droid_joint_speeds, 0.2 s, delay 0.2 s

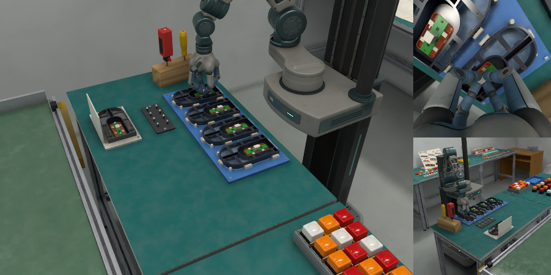R joints 102 -84 19 129 0 31 75, 312 -253 842, 0 0 -100, -4 -100 0, 9, tips 0 -14 156, 16 0 156, 0 14 156, -16 0 157. Torso joints 581. Base. Camera 936 941 1675, -37 -69 -62, -88 47 -1

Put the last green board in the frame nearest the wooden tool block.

[-0.01, 0.01, -0.02, -0.01, 0.00, 0.02, 0.00, 0.93, 0.000, -0.032, 0.011, 0.065, 0.010, 0.028, 0.000, 0.049, 0.020, -0.080, 0.010, 0.037, 0.000, 0.000, 0.000, 0.00]
